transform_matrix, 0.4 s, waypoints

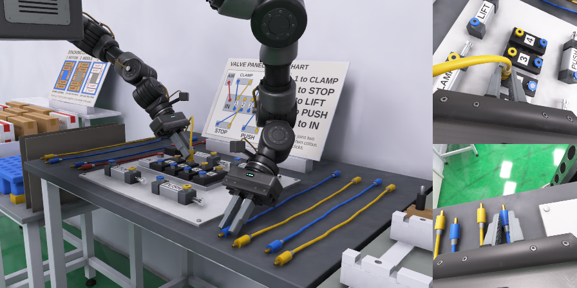R 262 -451 8, -74 -5 -67, -7 100 0, 15. L 458 -118 59, 13 -66 -74, -98 -19 1, 15. Camera -283 -935 345, 70 67 -23, 69 -72 1
right matrix: -0.668 -0.068 -0.741 0.262 -0.046 0.998 -0.050 -0.451 0.742 0.001 -0.670 0.008; gripper: 0.015
left matrix: 0.148 -0.981 0.125 0.458 -0.725 -0.194 -0.661 -0.118 0.673 0.007 -0.740 0.059; gripper: 0.015

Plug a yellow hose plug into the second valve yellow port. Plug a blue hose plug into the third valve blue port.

right matrix: -0.669 -0.068 -0.740 0.261 -0.046 0.998 -0.050 -0.451 0.742 0.001 -0.670 0.008; gripper: 0.000
left matrix: 0.152 -0.981 0.122 0.457 -0.720 -0.194 -0.666 -0.118 0.677 0.014 -0.736 0.061; gripper: 0.030
